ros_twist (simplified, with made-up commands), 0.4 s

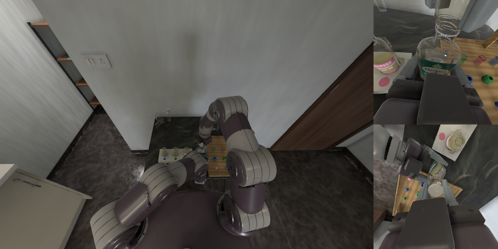R 449 -156 177, 0 1 -100, 86 52 0, 34. L 455 -157 64, 90 -22 -37, -24 -97 0, 79. Base. Head -6 49. Camera 19 -9 892, 66 -6 -75, -10 -100 0

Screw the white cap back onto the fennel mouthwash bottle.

right_twist: {linear: {x: 0.001, y: 0.000, z: -0.042}, angular: {x: 0.01, y: 0.01, z: -0.73}}
right_gripper: {position: 0.000}
left_twist: {linear: {x: 0.000, y: 0.000, z: 0.000}, angular: {x: 0.00, y: 0.00, z: 0.00}}
left_gripper: {position: 0.069}
cmd_vel: {linear: {x: 0.000, y: 0.000}, angular: {z: 0.000}}
head: {pan: 0.00, tilt: 0.00}
